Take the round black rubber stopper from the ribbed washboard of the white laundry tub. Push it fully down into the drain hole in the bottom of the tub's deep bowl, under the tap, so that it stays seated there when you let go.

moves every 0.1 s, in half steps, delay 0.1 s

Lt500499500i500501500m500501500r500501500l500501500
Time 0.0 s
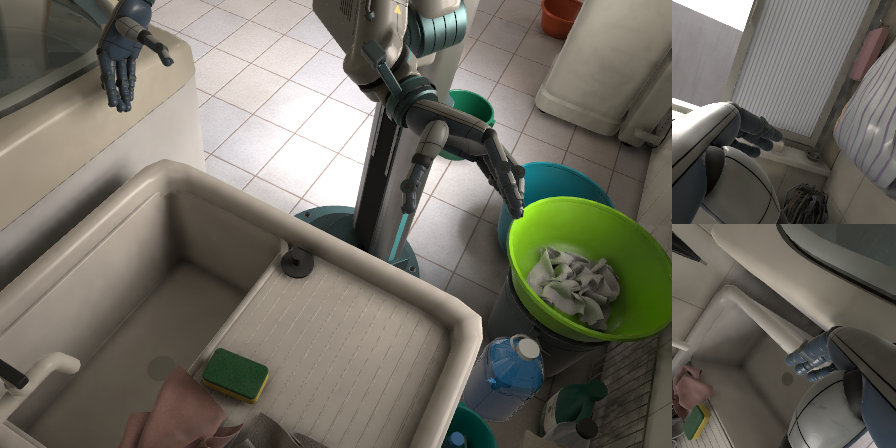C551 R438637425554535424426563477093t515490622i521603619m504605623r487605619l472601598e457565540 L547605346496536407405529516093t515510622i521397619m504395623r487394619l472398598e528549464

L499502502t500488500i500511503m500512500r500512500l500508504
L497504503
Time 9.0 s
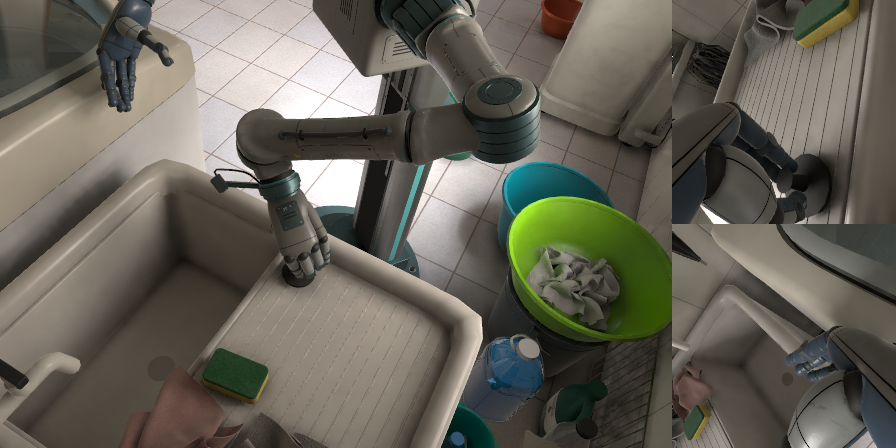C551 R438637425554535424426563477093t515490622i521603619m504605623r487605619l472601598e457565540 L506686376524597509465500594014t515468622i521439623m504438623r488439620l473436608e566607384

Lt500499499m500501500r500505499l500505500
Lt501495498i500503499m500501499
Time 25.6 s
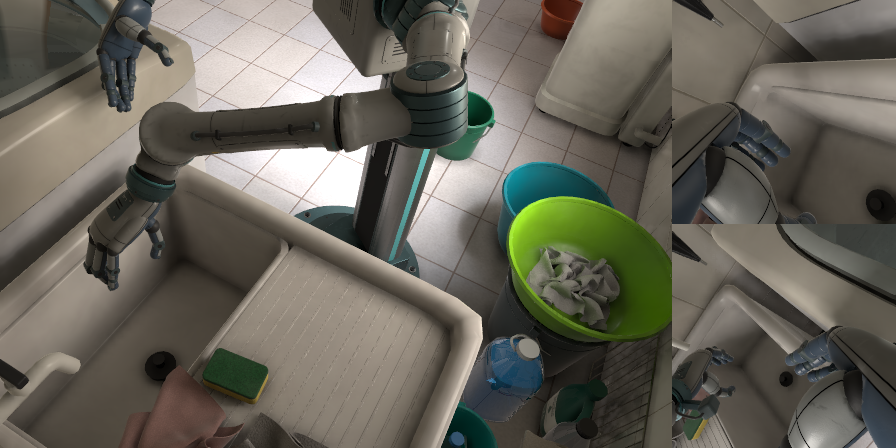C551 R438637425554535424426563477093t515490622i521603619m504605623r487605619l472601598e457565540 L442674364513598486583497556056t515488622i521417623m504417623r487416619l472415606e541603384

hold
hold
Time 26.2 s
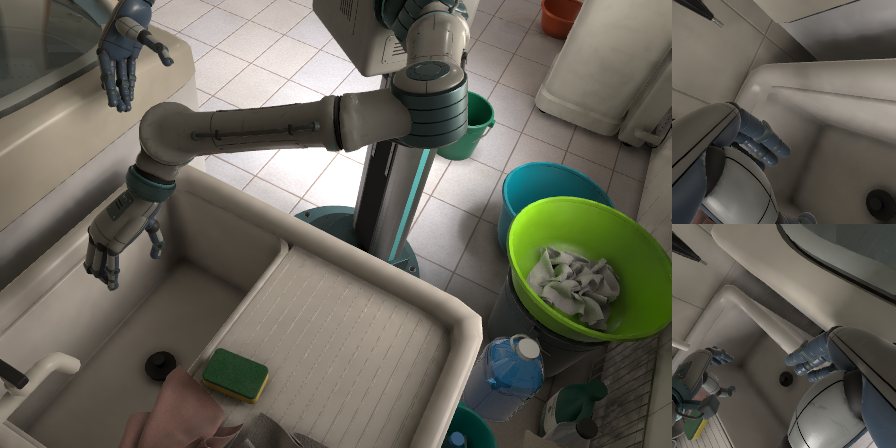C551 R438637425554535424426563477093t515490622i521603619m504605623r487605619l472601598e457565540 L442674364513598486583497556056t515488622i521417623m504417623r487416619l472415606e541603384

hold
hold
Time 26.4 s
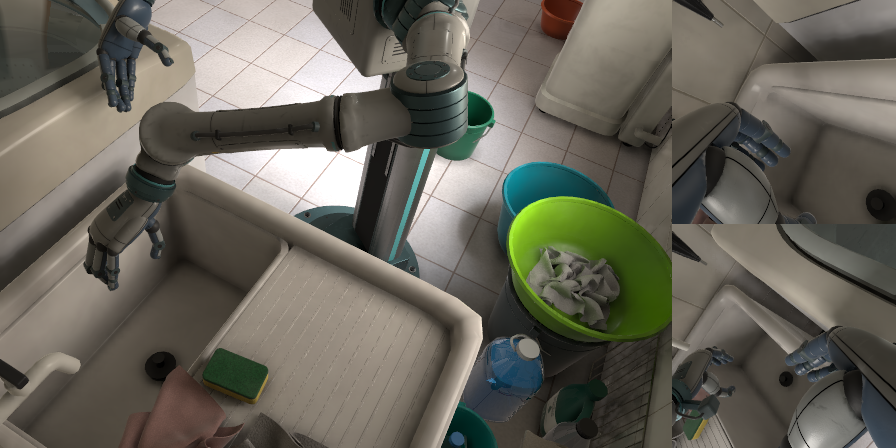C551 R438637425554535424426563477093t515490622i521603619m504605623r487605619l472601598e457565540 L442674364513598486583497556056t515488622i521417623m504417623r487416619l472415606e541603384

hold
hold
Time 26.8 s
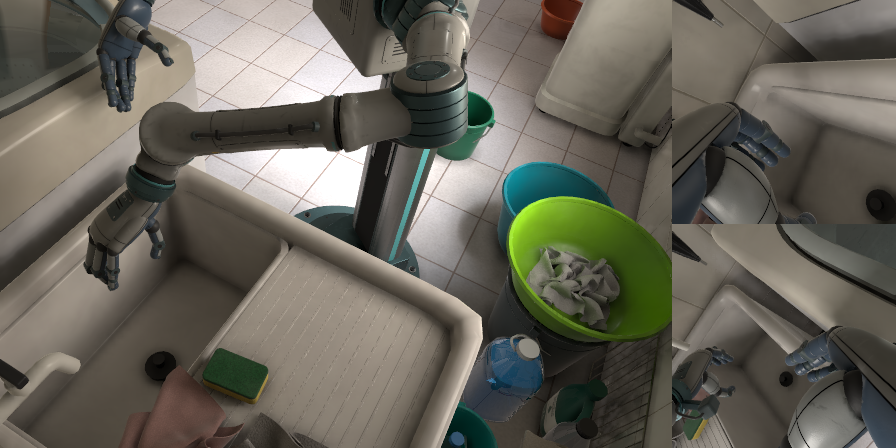C551 R438637425554535424426563477093t515490622i521603619m504605623r487605619l472601598e457565540 L442674364513598486583497556056t515488622i521417623m504417623r487416619l472415606e541603384

hold
hold
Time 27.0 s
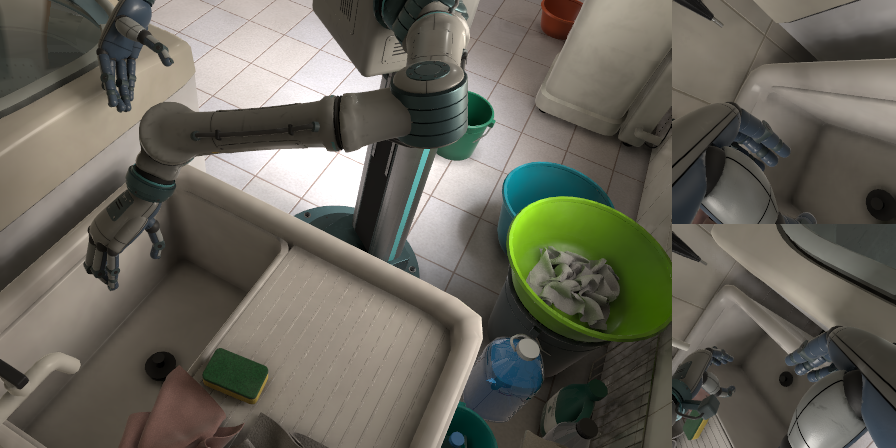C551 R438637425554535424426563477093t515490622i521603619m504605623r487605619l472601598e457565540 L442674364513598486583497556056t515488622i521417623m504417623r487416619l472415606e541603384

hold
hold
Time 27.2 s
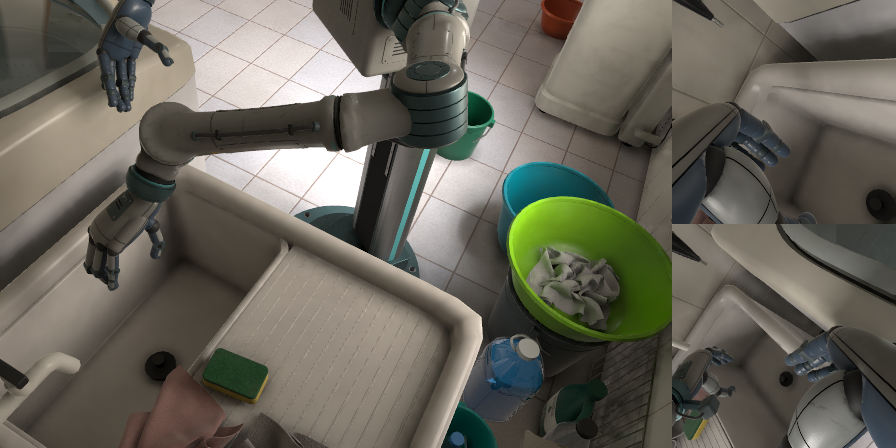C551 R438637425554535424426563477093t515490622i521603619m504605623r487605619l472601598e457565540 L442674364513598486583497556056t515488622i521417623m504417623r487416619l472415606e541603384

hold
hold
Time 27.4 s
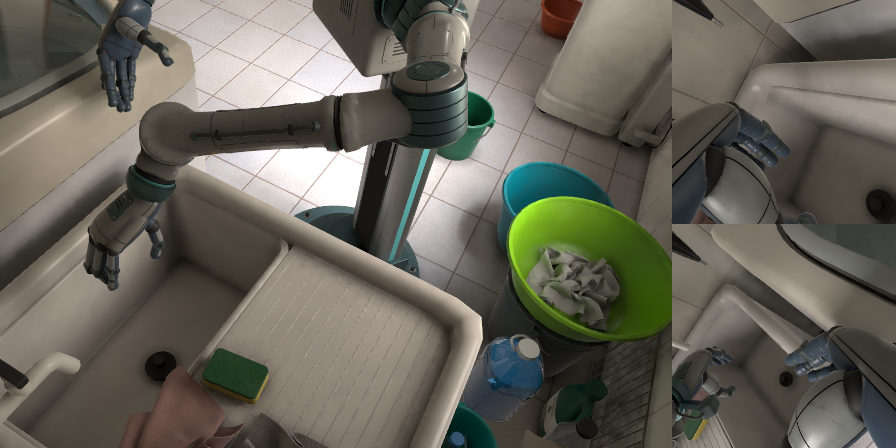C551 R438637425554535424426563477093t515490622i521603619m504605623r487605619l472601598e457565540 L442674364513598486583497556056t515488622i521417623m504417623r487416619l472415606e541603384

hold
hold
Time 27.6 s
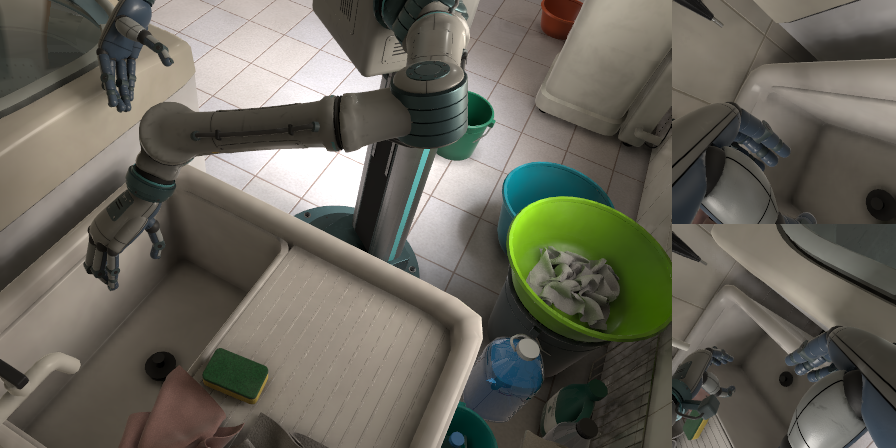C551 R438637425554535424426563477093t515490622i521603619m504605623r487605619l472601598e457565540 L442674364513598486583497556056t515488622i521417623m504417623r487416619l472415606e541603384

hold
hold
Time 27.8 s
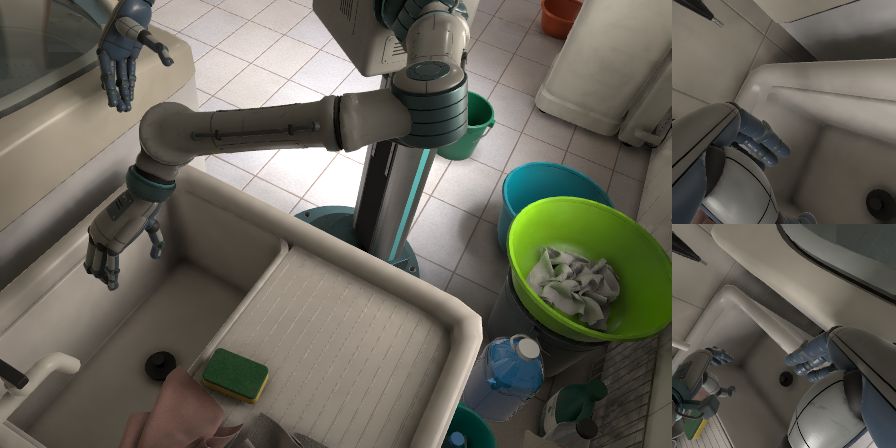C551 R438637425554535424426563477093t515490622i521603619m504605623r487605619l472601598e457565540 L442674364513598486583497556056t515488622i521417623m504417623r487416619l472415606e541603384

done
